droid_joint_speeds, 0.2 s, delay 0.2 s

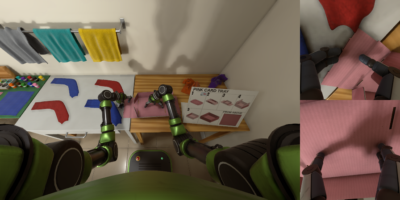R joints -15 12 97 39 -96 113, 518 -33 16, 1 -1 -100, 2 -100 1, 126, tips 0 -74 146, 12 74 146, -12 75 146. L joints 11 6 101 47 -84 116, 547 209 6, 11 -17 -98, 53 -82 20, 42, tips 0 29 129, 12 -28 131, -12 -33 131. Torso joints 557. Base. Head 0 57. Camera 100 2 770, 54 0 -84, 0 -100 0

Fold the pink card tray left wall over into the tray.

[0.00, 0.00, 0.00, 0.00, 0.00, 0.00, 0.08, 0.000, 0.000, 0.000, 0.000, 0.000, 0.000, 0.000, 0.000, 0.000, 0.00, 0.01, 0.03, 0.00, -0.03, 0.03, 0.79, 0.000, 0.000, 0.000, 0.000, 0.000, 0.000, 0.000, 0.007, -0.005, 0.000, 0.000, 0.000, 0.00, 0.00, 0.00]
